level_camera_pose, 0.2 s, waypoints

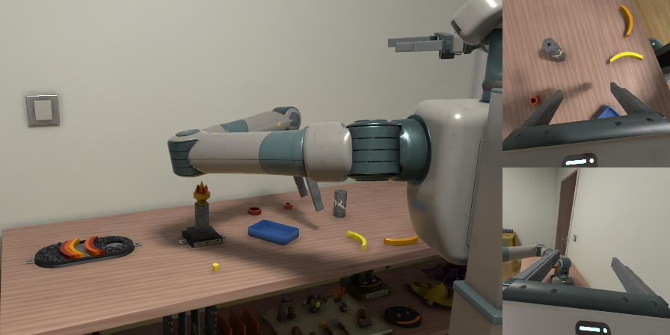R 411 9 1440, -99 7 12, 11 -8 99, 128. L 186 459 1397, 34 94 10, 25 1 -97, 118. Base. Camera 552, 0 25 97, 100 -2 0
R603502610401507512511492599128 L547615599534594510525501403118 B500500500

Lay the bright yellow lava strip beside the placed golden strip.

L567618581542590510522500403118 B500501500
